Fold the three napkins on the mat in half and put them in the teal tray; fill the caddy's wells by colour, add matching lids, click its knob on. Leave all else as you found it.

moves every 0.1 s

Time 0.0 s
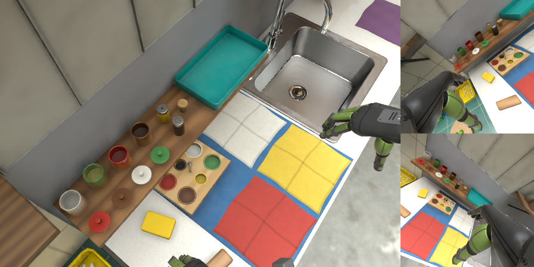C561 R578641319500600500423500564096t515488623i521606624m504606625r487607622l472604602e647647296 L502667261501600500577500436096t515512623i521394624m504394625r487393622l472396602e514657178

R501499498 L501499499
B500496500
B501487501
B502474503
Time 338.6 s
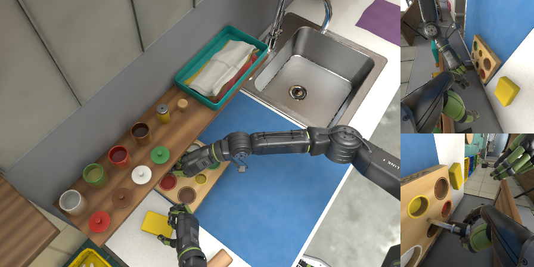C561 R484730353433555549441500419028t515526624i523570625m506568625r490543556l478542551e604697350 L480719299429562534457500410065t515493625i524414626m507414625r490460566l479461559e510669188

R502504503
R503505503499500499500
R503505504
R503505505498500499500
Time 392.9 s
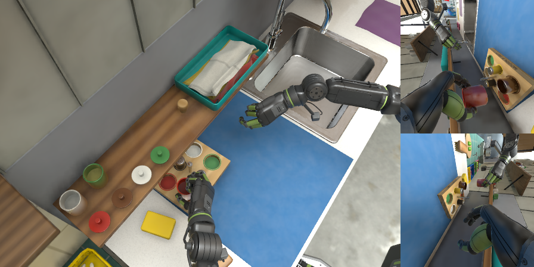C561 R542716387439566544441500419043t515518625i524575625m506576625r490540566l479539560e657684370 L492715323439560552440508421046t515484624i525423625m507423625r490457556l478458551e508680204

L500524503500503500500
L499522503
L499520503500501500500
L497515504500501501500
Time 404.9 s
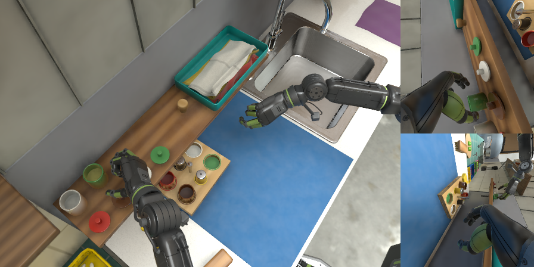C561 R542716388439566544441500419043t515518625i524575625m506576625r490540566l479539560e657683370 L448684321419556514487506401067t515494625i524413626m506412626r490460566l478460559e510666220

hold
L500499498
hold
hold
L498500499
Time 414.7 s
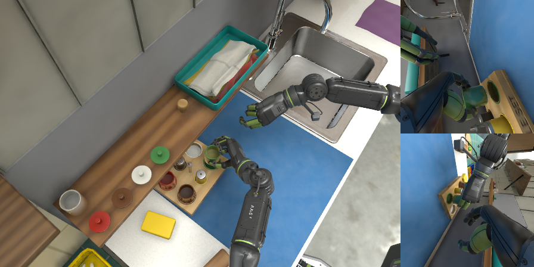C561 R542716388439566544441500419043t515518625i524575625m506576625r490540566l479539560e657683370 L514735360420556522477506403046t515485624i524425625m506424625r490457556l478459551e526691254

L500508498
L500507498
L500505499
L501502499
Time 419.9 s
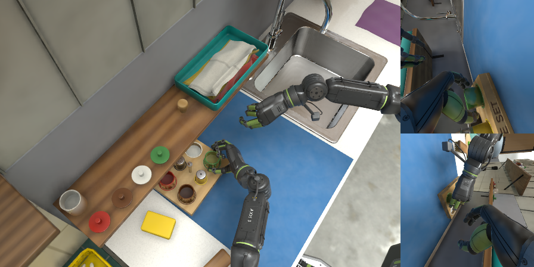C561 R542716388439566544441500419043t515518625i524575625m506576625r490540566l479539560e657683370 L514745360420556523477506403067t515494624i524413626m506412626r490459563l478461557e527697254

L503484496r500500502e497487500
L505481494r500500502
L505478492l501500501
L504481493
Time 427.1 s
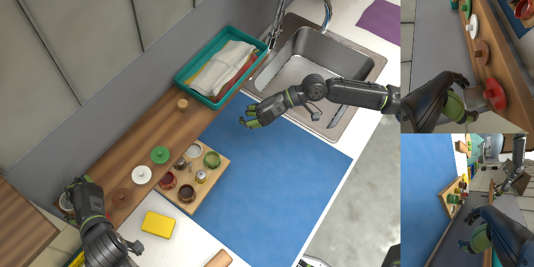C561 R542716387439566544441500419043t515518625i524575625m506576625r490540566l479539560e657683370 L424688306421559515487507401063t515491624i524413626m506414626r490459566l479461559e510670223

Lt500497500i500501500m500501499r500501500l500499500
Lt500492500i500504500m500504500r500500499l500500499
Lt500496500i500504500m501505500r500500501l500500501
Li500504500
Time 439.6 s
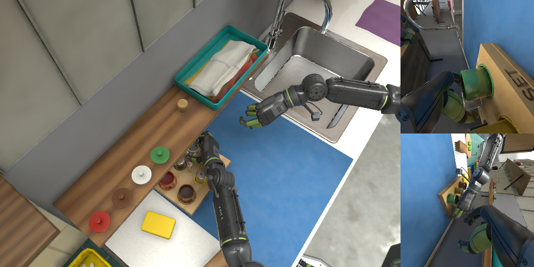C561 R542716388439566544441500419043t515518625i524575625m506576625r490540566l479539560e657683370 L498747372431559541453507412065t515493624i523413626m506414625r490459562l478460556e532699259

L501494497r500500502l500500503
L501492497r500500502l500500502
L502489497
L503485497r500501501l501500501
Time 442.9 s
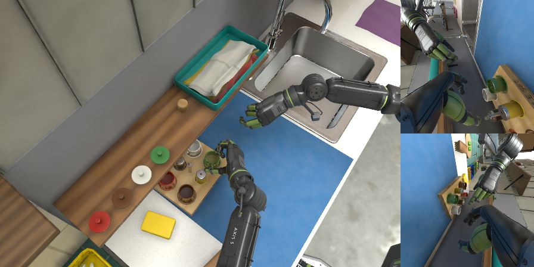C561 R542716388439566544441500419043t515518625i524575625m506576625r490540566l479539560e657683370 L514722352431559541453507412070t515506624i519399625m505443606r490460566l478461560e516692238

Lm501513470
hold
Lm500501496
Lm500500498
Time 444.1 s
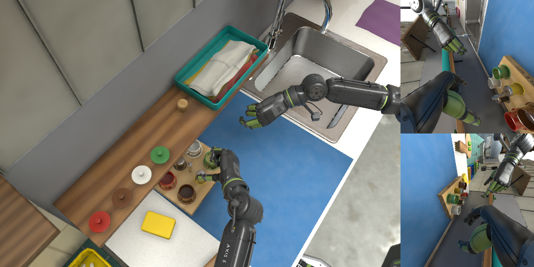C561 R542716387439566544441500419043t515518625i524575625m506576625r490540566l479539560e657683370 L508708340431559541453507412057t515503625i515406627m506456573r490460565l479461559e511684227

L487478481
L486479482499499500500t500499499r500500501
L485479482499498500500t500497499i500502499e497484486
L485479482498497500500t500496500i500503500e498483488
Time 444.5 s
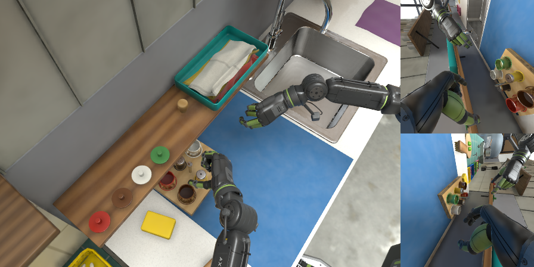C561 R542716388439566544441500419043t515518625i524575625m506576625r490540566l479539560e657683370 L501699333430559539455506411054t515500624i515408626m506456574r490460566l479461560e509678219

L484479483497497500500t500495500i500504500e499484490
L483480483497496499500t500494500i500505500e499486491
L482481484498496500500
L482484485498496500500t500495500i500504500
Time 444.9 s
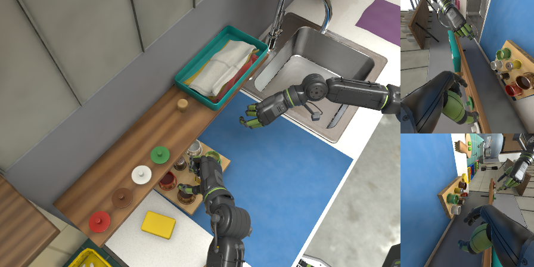C561 R542716388439566544441500419043t515518625i524575625m506576625r490540566l479539560e657683370 L493691326428561533460502408045t515494624i516413626m506456574r490460566l479461560e509671214

L484488486498497500500t500495500i500505500
L485490488498498500500t500495500
L485493491t500496500i500504500
L485497494t500496500i500505500
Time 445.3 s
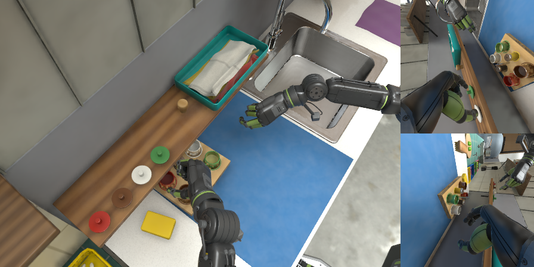C561 R542716387439566544441500419043t515518625i524575625m506576625r490540566l479539560e657683370 L486688322427562530462500407037t515489624i516418626m506456574r490460566l479461560e508669211

L483500497t500496500
L480500499t500496500i500504500
L479500501t500496500i500504500
L479500503t500496500
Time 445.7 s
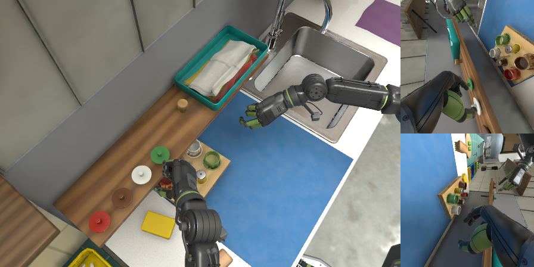C561 R542716387439566544441500419043t515518625i524575625m506576625r490540566l479539560e657683370 L478689322427562530462500407030t515485624i516423626m506456574r490460566l479461560e508670212

L480500503t500496500i500504500
L483500503t499500500i500501500
L486500502t500495499i500507499m500500499r500500499l500500499
L491500502t500496500i499503500m500500501r499500500l500499500
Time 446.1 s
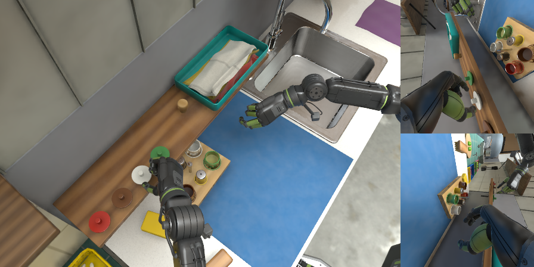C561 R542716387439566544441500419043t515518625i524575625m506576625r490540566l479539560e657683370 L470689324427562529463500407023t515480624i516429625m506456574r490460566l479461559e509671215

L495499501t501495499i500505499m500500499r500500499
Lt500499500i500499500m500500501r500500501l500500501
Lt500496500i500506499m500500499r501500500l500500499
Lt500502501i500498501m500500501r500500501l500501500
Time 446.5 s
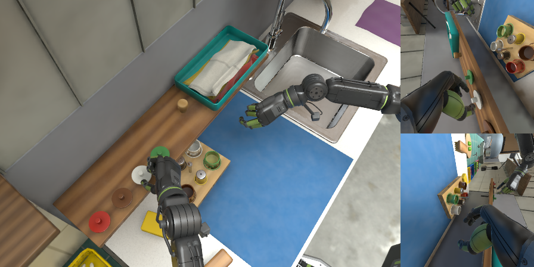C561 R542716387439566544441500419043t515518625i524575625m506576625r490540566l479539560e657683370 L469689324427562530462500407019t515477624i516430625m506456574r490460566l478461560e509671216

Lt500495499i500505499m500500499r500500499l501500499
L500500498t500501500i500498500m500500501r499500500l501500500
L498501499
L496503500r500500501
L495504501
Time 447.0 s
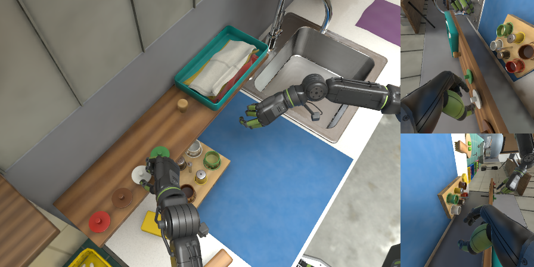C561 R542716387439566544441500419043t515518625i524575625m506576625r490540566l479539560e657683370 L468690324427562530462500407018t515476624i516430625m506457574r490460566l479461559e509672216

L494504501t500498500i500501500
L495503501t500492499i500507499m500500498r500500498l500500499
L496502501t500498500i500501500m500500499r500500499l500500501
L497501500t500493499i500506499m500500499r500500499l500500499
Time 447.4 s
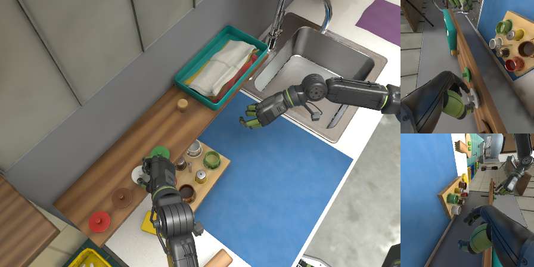C561 R542716387439566544441500419043t515518625i524575625m506576625r490540566l479539560e657683370 L465692326427562529462500407012t515472624i516434625m506457573r490460565l479461559e509673218

L497501500t500503501i500498501m500500501r500500501l500500501
L497500499
L498500499i499497501
hold
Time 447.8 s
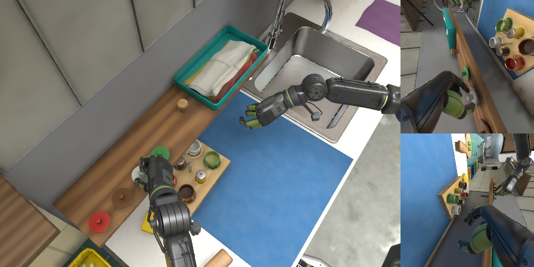C561 R542716387439566544441500419043t515518625i524575625m506576625r490540566l479539560e657683370 L464693326427562530463500407015t515474624i516432625m506457574r490460566l479461560e509673219

L500499499
hold
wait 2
Lt500495499i500504499
Lt501487497i502513497m500500498r500500498l500500498
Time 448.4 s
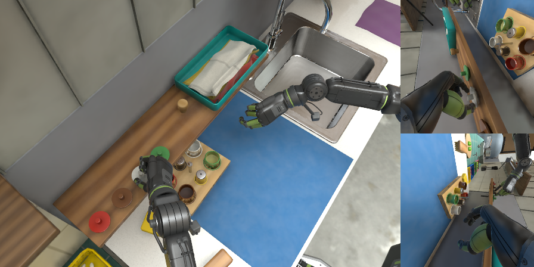C561 R542716387439566544441500419043t515518625i524575625m506576625r490540566l479539560e657683370 L463693326427562530463500407015t515474624i515432625m506457574r490460566l479461560e509673219

Lt500494499i501506499m500499500r500500499l500500499
Lt501488497i502512497m500500498r500500498l501500498
Lt500501501i500499501m500500501r500500501l501500501
Lt500495499i500505499m500500499r500499499l500500499
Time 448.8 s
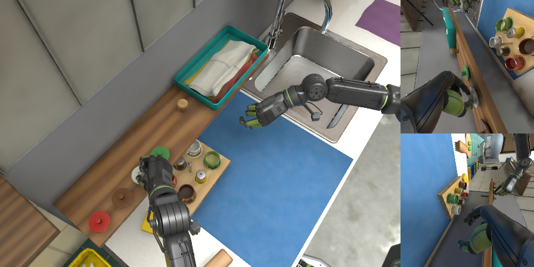C561 R542716387439566544441500419043t515518625i524575625m506576625r490540566l479539560e657683370 L463693326427562530463500407003t516466623i516440624m506457573r490460565l479461559e509673219

Lt501487495i502513495m500500497r500500497l500500498
Lt502479491i503521491
Li503520491m500500497r500500497l501499498
Lt502478491i504522490m500500497r500500497l501499498
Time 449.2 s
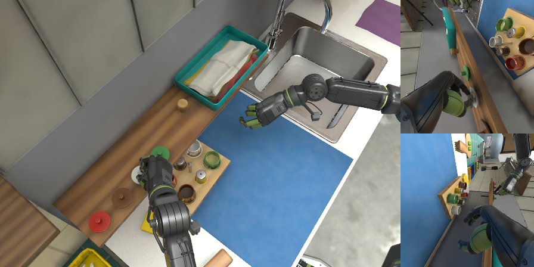C561 R542716388439566544441500419043t515518625i524575625m506576625r490540566l479539560e657683370 L463693326427562530463500407000t516464622i516442624m506456569r490460562l479460556e509673219

Lm500500497l501499498
Lm500500497r500500497l500500498
Li502523490m500500497l500500498
hold
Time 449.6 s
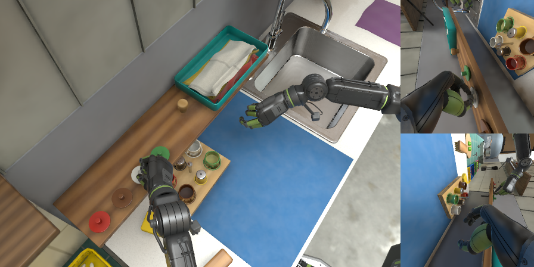C561 R542716388439566544441500419043t515518625i524575625m506576625r490540566l479539560e657683370 L464692326427562530463500407000t515464623i518442624m506456565r490460558l479460553e509673219

Lt503477491m500499498r500499498l500499498
L501499498
L502497498
L502494498t504477490i503523489m500500499r499499499l500499499e501494501
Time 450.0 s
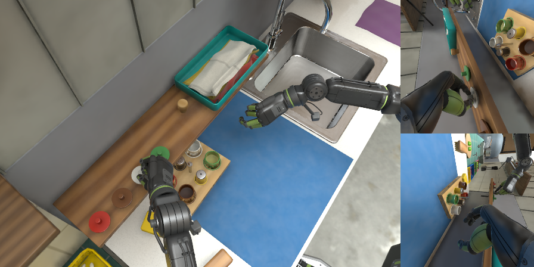C561 R542716387439566544441500419043t515518625i524575625m506576625r490540566l479539560e657683370 L464692326427562529463500407000t515464623i517442624m506455564r490459557l478459551e509673219

L503491497
L503491497
L504492497r500498500
L503494498
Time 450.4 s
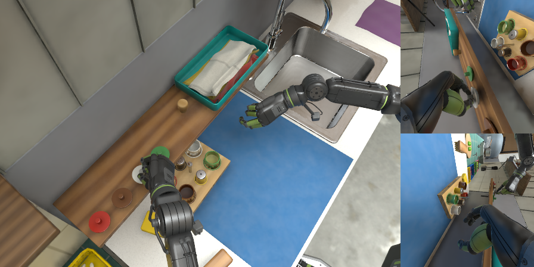C561 R542716387439566544441500419043t515518625i524575625m506576625r490540566l479539560e657683370 L465689326427562529463500407000t515463623i518442624m507455563r490457556l478458551e509671218

hold
hold
hold
L508498496
L517496493
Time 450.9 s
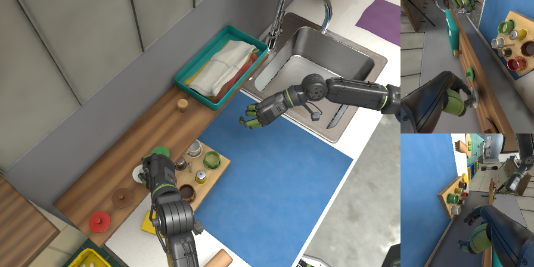C561 R542716388439566544441500419043t515518625i524575625m506576625r490540566l479539560e657683370 L466689326427562530462500407000t515463623i518442624m507455563r490457556l478458551e509670217

L524496492
L528497492
L528499493501500499500
L526502495502500499500t505477490
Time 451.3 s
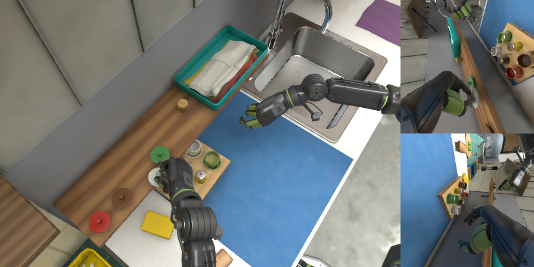C561 R542716387439566544441500419043t515518625i524575625m506576625r490540566l479539560e657683370 L476688323427562530462500407000t515463623i518442624m507455563r490457556l478458551e509670212

L524505497503500498500
L524507499504500498500
L522509501504500498500
L521510504503500498500
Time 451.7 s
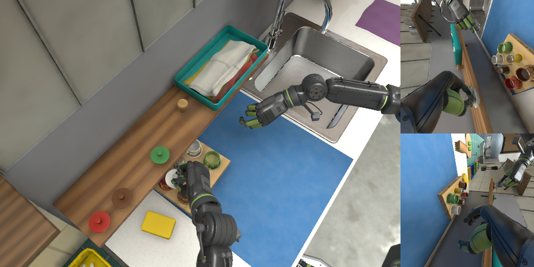C561 R542716387439566544441500419043t515518625i524575625m506576625r490540566l479539560e657683370 L488691323429562533463507408000t516463623i518442624m507455563r490457556l478458551e508673210

L520511508502501499500e500505509
L519513512e501505513
L518516515500502500500e501507516
L520519516500504500500
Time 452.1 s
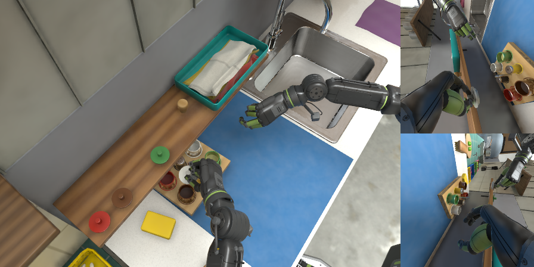C561 R542716387439566544441500419043t515518625i524575625m506576625r490540566l479539560e657683370 L496698328430562535461508408000t516463623i518442624m507455563r490457556l478458551e508676215

L520518516500504500500
L519521516500503500500
L518521518500503500500
L518522518
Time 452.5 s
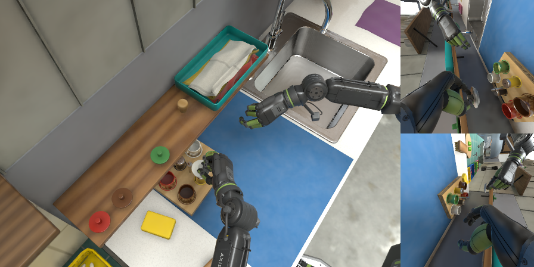C561 R542716387439566544441500419043t515518625i524575625m506576625r490540566l479539560e657683370 L505707337432562539456508410000t516463623i518442624m507455563r490457556l478458551e510681223

L517523520
L516523521t506477490
L514524523
L511525523501501501500
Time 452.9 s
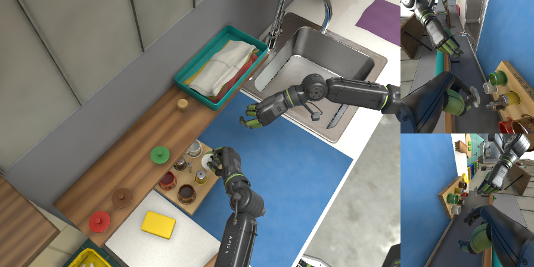C561 R542716388439566544441500419043t515518625i524575625m506576625r490540566l479539560e657683370 L511716346433563539456508411000t517464623i518442624m507455563r490457556l478458551e514688233

L508523522
L503520520t502478490
L497518519
L491516519
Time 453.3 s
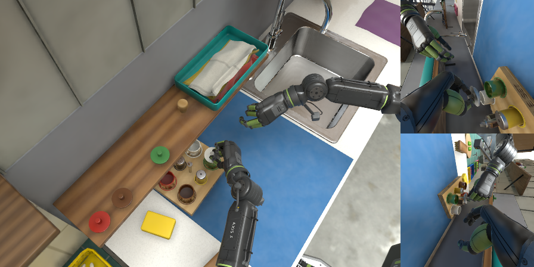C561 R542716388439566544441500419043t515518625i524575625m506576625r490540566l479539560e657683370 L513728357432562540455508411000t519463623i518442624m507455563r490457556l478458551e519694242

L485512519
L482510518
L481506516
L481502513
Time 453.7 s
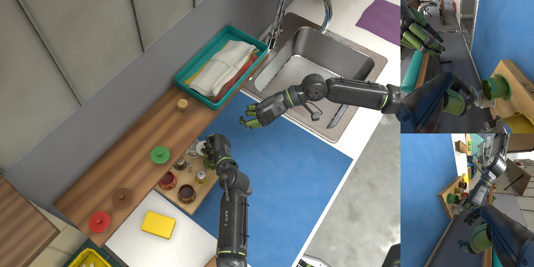C561 R542716388439566544441500419043t515518625i524575625m506576625r490540566l479539560e657683370 L506733365432562540455508411000t519463623i518442625m507455563r490457556l478458551e524694250

L483500509t501478491
L487500507
L492501504
L495502502
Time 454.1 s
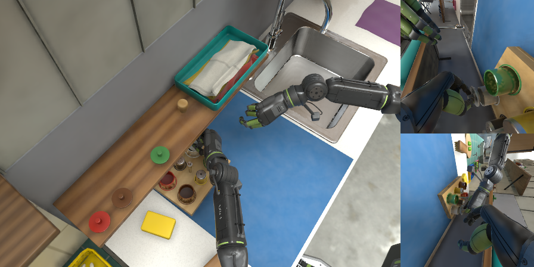C561 R542716388439566544441500419043t515518625i524575625m506576625r490540566l479539560e657683370 L499734370432562540455509411000t519463623i518442624m507455563r490457556l478458551e527692255

L497502500
L498502499
L500502499
L501501499
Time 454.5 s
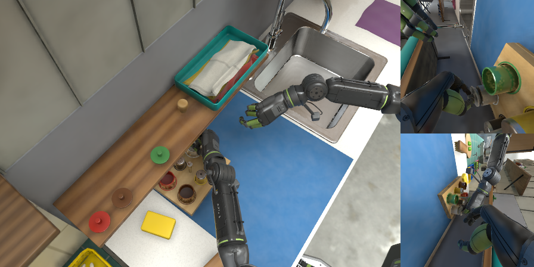C561 R542716388439566544441500419043t515518625i524575625m506576625r490540566l479539560e657683370 L498736371432562540455509411000t519463623i518442624m507455563r490457556l478458551e529693257

hold
Lt500478491
hold
hold
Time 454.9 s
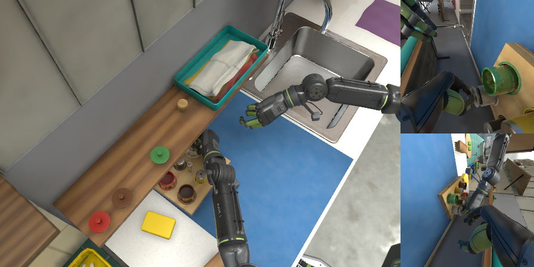C561 R542716388439566544441500419043t515518625i524575625m506576625r490540566l479539560e657683370 L498736371432562540455509411000t518463623i518442624m507455563r490457556l478458551e529693257

hold
hold
hold
L502498496
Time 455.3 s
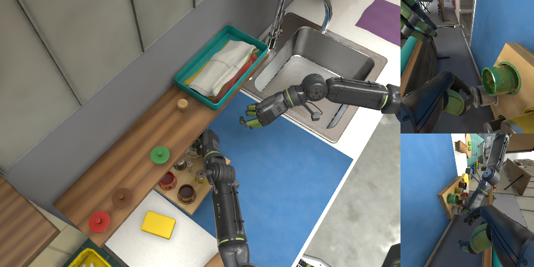C561 R542716388439566544441500419043t515518625i524575625m506576625r490540566l479539560e657683370 L498736371432562540455509411000t516463623i518442624m507455563r490457556l478458551e529693257

hold
L501499497
hold
hold
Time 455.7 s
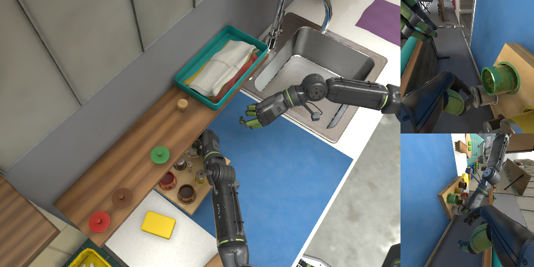C561 R542716388439566544441500419043t515518625i524575625m506576625r490540566l479539560e657683370 L498736371432562540455509411000t516463623i518442624m507455563r490457556l478458551e529693256

L502499498499500500500
L502499498498500501500
L501500497t504478490
L501501497499500501500
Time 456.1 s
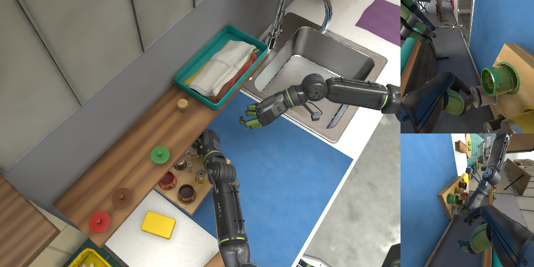C561 R542716388439566544441500419043t515518625i524575625m506576625r490540566l479539560e657683370 L498736371432562539455507411000t516463623i518442624m507455563r490457556l478458551e529693257

L501501497
L501501497
L501502497
L501503497
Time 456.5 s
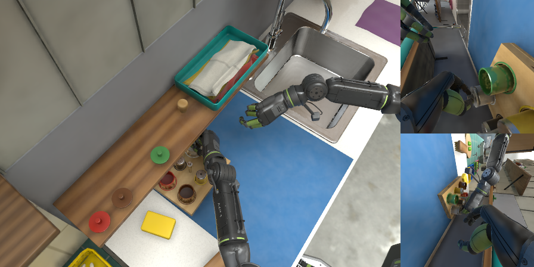C561 R542716388439566544441500419043t515518625i524575625m506576625r490540566l479539560e657683370 L498738371431562539455506411000t517463623i518442624m507455563r490457556l478458551e529693257

L501502498
L501502498
L501501497
L501500497
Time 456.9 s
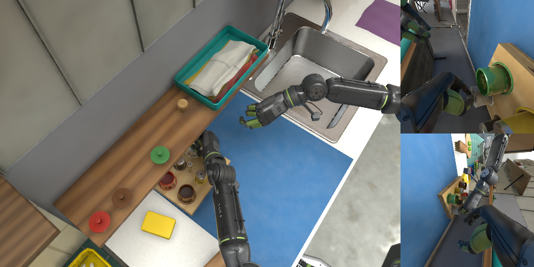C561 R542716388439566544441500419043t515518625i524575625m506576625r490540566l479539560e657683370 L498739371431562539455506411000t517463623i518442625m507455563r490457556l478458551e530694258

hold
hold
L501500498
L501501498
L502502497
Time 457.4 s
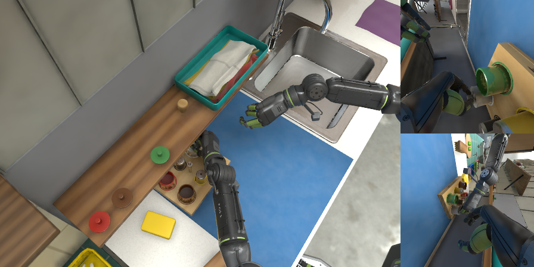C561 R542716387439566544441500419043t515518625i524575625m506576625r490540566l479539560e657683370 L498739371431562539455506411000t517463623i518442624m507455563r490457556l478458551e530694258

L502503497
L501503497
L501504497
L501504497499499500500
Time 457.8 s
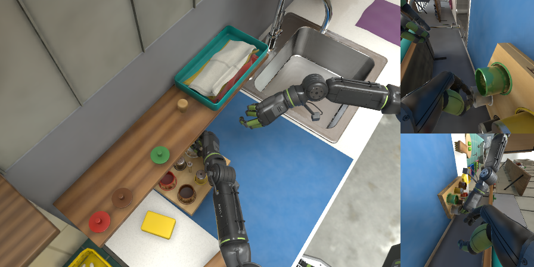C561 R542716387439566544441500419043t515518625i524575625m506576625r490540566l479539560e657683370 L498739371431561539455506411000t516463623i518442624m507455563r490457556l478458551e530694258

Le502498504
hold
hold
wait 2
L501502497
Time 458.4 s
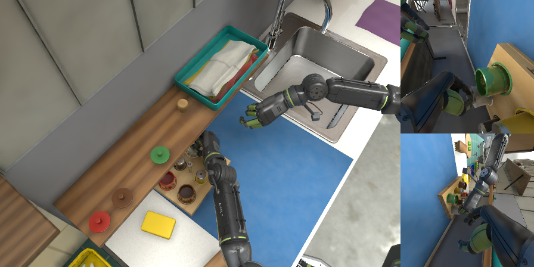C561 R542716387439566544441500419043t515518625i524575625m506576625r490540566l479539560e657683370 L498740371431561538455506411000t515463623i518442624m507455563r490457556l478458551e530693258

L501500497
L501499497
L501497497t506479491i503524488
L501496497
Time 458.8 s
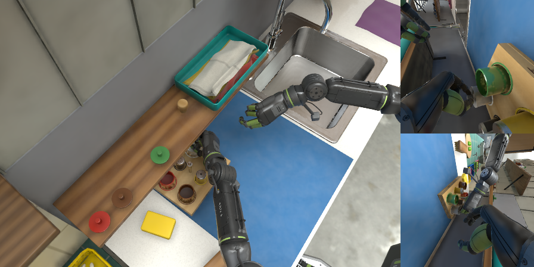C561 R542716388439566544441500419043t515518625i524575625m506576625r490540566l479539560e657683370 L498739371431562538456505411000t516463623i517442624m507455563r490457556l478458551e530693258

L501495498
hold
hold
hold
